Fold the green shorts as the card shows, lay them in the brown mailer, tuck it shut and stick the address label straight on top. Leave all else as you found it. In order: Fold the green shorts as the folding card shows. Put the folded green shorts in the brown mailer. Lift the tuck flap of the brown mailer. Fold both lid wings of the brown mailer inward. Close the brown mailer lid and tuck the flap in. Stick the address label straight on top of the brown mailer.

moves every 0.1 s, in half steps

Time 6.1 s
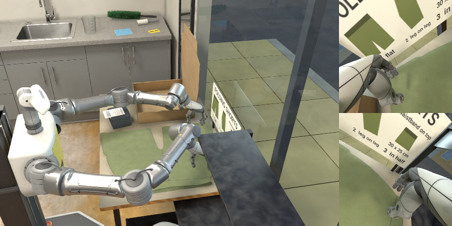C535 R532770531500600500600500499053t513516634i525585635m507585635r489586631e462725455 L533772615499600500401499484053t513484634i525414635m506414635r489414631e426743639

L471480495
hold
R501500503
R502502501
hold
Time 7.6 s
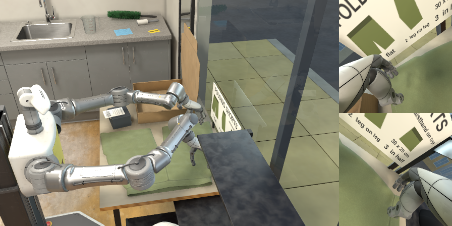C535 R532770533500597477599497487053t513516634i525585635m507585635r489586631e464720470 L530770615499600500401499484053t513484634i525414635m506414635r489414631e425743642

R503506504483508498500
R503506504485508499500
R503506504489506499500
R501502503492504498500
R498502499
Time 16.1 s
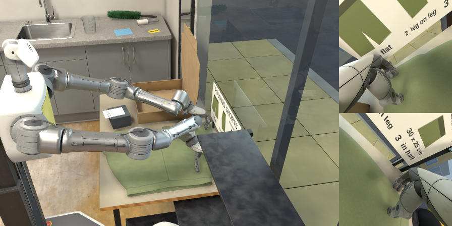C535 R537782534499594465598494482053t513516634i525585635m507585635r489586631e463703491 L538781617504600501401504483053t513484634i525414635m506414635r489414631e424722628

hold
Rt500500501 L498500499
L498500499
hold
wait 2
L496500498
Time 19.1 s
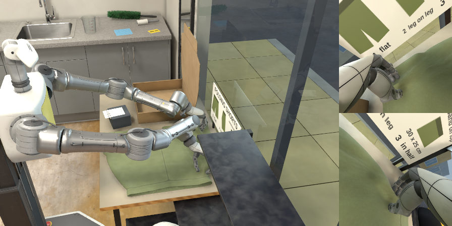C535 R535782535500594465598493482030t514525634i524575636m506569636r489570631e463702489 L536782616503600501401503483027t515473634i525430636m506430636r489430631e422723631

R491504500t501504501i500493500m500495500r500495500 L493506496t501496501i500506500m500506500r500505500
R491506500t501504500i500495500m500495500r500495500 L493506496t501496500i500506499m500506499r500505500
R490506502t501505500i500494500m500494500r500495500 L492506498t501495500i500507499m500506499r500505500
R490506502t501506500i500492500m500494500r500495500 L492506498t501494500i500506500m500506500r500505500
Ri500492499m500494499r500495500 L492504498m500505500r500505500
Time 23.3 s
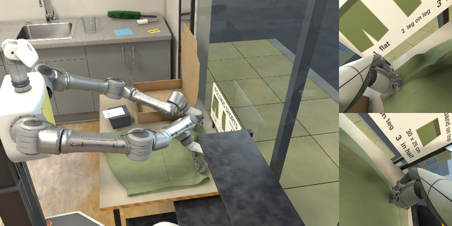C535 R532782535500594465598493481000t517540635i526555636m507556637r489551632e464702488 L533782616504600501401504483000t517460635i525447635m505446636r489449632e420725634

R496500500t507546473 L496498498t507453473
R494492499t507546473 L494488499t507453473
R491482500t507546473 L490474497t507453473m500516491
R487470498502498501500t506542477i493477488m498483490 L486460497t507453473
R484466497502496501500t504535483i494481491m498485492 L484452497t507453473
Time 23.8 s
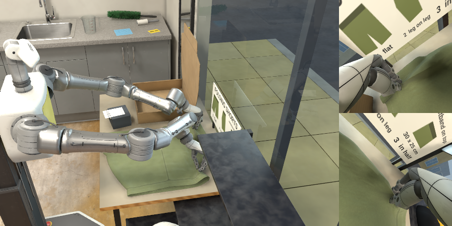C535 R531778535500594466598494483000t517540635i526555636m507556637r489551632e464700486 L531776616504600501401504483000t517460635i525447635m506446636r489449632e419724637

R486464497502496501500t503528489i496485494m499488494 L482452496t507453473
R488466497502496501500t503524491i496487495 L484452497t507453473
R488466497502494501500t503524491i494488495m496488494 L486454497t507453473
R487468496503494499500t503526490 L484454497t507453473e501476512
R484468497503494499500t503526490 L480456495t507453473
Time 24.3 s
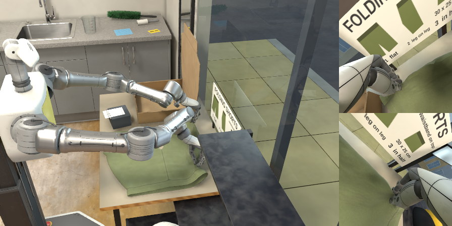C535 R528769535502595468599494487000t517540635i525555636m508556637r489551632e465694479 L528764615504600501401504483000t517460635i525447635m506446636r489449632e417719643

R482468496504494500500t503526490i497486494 L478456496t507453473
R480470495504494500500t503525490 L478458496t507453473
R482472496504494500500t503525490 L479460497t507453473
R484474497504494500500t503525490 L479466497t507453473
R486480497t503525490 L482474496t507453473
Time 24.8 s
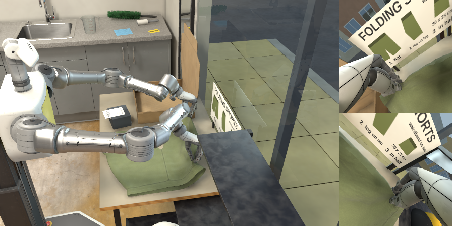C535 R524762534504596471600493493000t517540635i526555636m508556638r489551632e465688472 L522755614504600501401504483000t517460635i525447635m506446636r489449632e415716647

R488484497502498501500t503525490 L486480497t507453473
R492492498502498501500t503525490 L491488500t507453473
Rt503525490 L496494500t507453473
R498498499t503525490 Lt507453473
Rt503525490 Lt507453473
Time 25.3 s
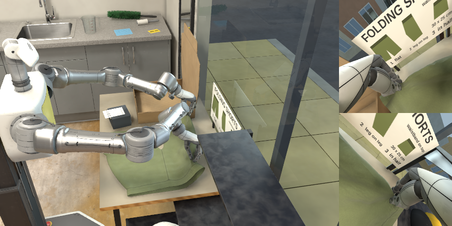C535 R523761534504596472600494494000t517540635i526555636m508556638r489551632e465687470 L521753614503600501401504483000t517460635i525447635m506446636r489449632e414715649

Rt503525490 Lt507453473
Rt503525490 Lt507453473
Rt503525490 Lt507454473
Rt503525490 Lt507454473
Rt503525490 Lt507453473
Rt503525490 Lt507453473
R496494498t503525490 L495492497t507453473
R492488498503498499500t503525490 L490482497t507454473
R488478497504494500500t503525490 L484470497t507454473
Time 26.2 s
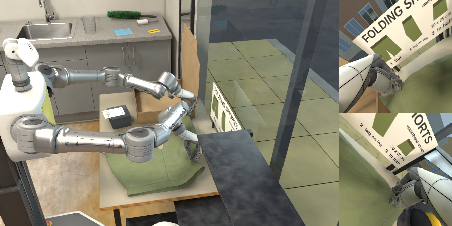C535 R522760534504596473600494494000t517540635i526555636m508556638r489551632e465687470 L521752613504600501401504483000t517460635i525447635m506446636r489449632e414715649

R485472495506492501500t503525490 L478460496t507453473
R483468494508492502500t503525490 L472454493t507453473
R481470493509492500500t503525490 L470456494t507454473e495480515
R480472495509492500500t503525490 L470460494t507454473e495480515
R479472497506492501500t503525490 L469462496t507454473
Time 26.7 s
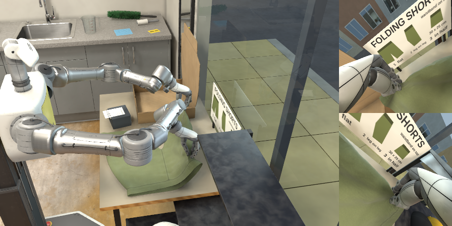C535 R518753533506598480600494501000t517540635i526555636m508556638r489551632e464683461 L514741612504600501401504483000t517460635i525447635m506446636r489449632e412710654

R478474494505494503500t503525490 L467464495t507453473
R476476495505494503500t503525490 L465464494t507453473
R474476494505494503500t503525490 L461468492t507454473
R474476494506492501500t503525490 L459470493499500502500t507454473
R474478494506494501500t503525490 L457470492t507454473
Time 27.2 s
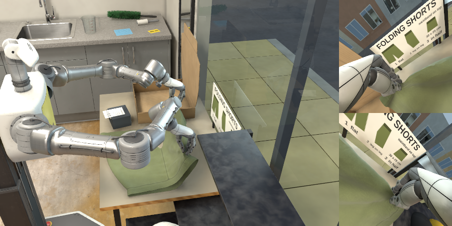C535 R513747532506599485600495507000t517540635i526555636m508556638r489551632e462679454 L505733611504600501402504483000t517460635i525447635m506446636r489449632e409708658

R471480495505494503500t503525490 L457472492t507454473
R471482495504494502500t503525490 L458476495t507454473
R474484494504494502500t503525490 L461480494t507454473
R478486494504496502500t503525490 L467484495t507454473
R484490497t503525490 L475490497t507454473
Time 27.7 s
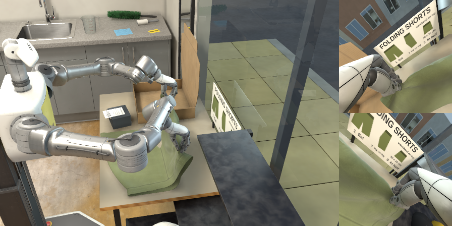C535 R506743531505599489599496512000t517540635i526555636m508556638r489551632e461677448 L495727609504600500401504483000t517460635i525447635m506446636r489449632e405706662

R489494499502498501500t503525490 L484494497t507454473
Rt503525490 Lt507454473
Rt503525490 Lt507454473
Rt503525490 Lt507454473
Rt503525490 Lt507454473
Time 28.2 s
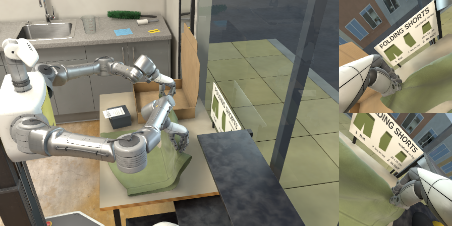C535 R505743531505599490599496513000t517540635i526555636m508556638r489551632e460677447 L493727609503600500401503483000t517460635i525447635m506446636r489449632e404706663

Rt503525490 Lt507454473
Rt503525490 Lt507454473
Rt503525490 Lt507454473
Rt503525490 Lt507454473
Rt503525490 Lt507454473
Rt503525490 Lt507454473
Rt503525490 Lt507454473 B492500500
Rt503525490 Lt507454473 B478501500
Rt503525490 Lt507454473 B462502500
Rt503525490 Lt507454473 B451503500
